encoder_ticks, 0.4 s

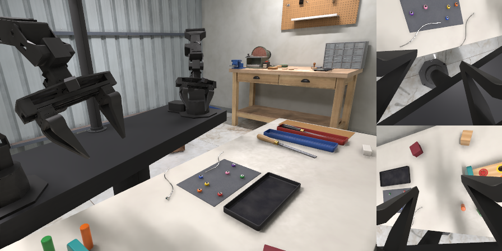R joints 9 -12 111 2 48 -166, 458 -400 252, 54 11 -83, -4 -99 -16, 66. L joints 56 2 107 1 40 -162, 312 88 183, 27 -43 -86, -63 -76 18, 66. Camera 777 -601 389, -56 77 -31, 81 58 -4
2155,1909,3308,2066,2594,155,66,2688,2071,3269,2061,2501,209,66

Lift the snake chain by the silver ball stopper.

2171,1930,3310,2103,2591,521,66,2681,2122,3206,2071,2499,660,66
